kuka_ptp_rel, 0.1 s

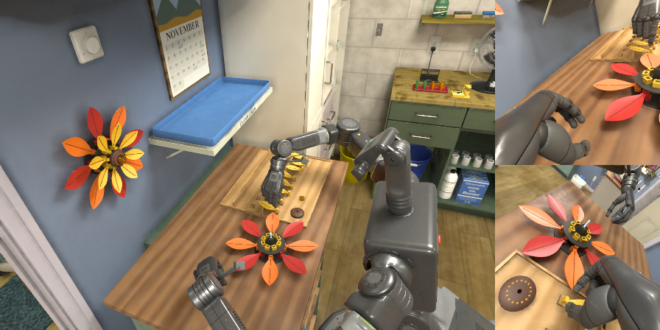R joints 114 49 -96 100 122 -65 -45, 493 -138 63, -1 -3 -100, 0 100 -3, 8, tips 16 31 124, 16 63 125, 6 44 74, -10 40 66, -22 39 60. L joints 66 63 -39 100 102 -65 -6, 533 248 63, -8 -37 -93, -78 60 -17, 26, tips 15 -26 124, 24 -68 126, 6 -67 125, -10 -40 66, -21 -39 60. Torso joints 146. Base. Camera 145 752 920, 38 -73 -57, -90 -42 -6

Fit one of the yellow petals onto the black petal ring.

R: PTP_REL {A1 -0.53, A2 -0.04, A3 0.00, A4 -0.11, A5 -0.07, A6 0.01, A7 -0.69}
R: GRIP(7.9)
L: GRIP(26.5)
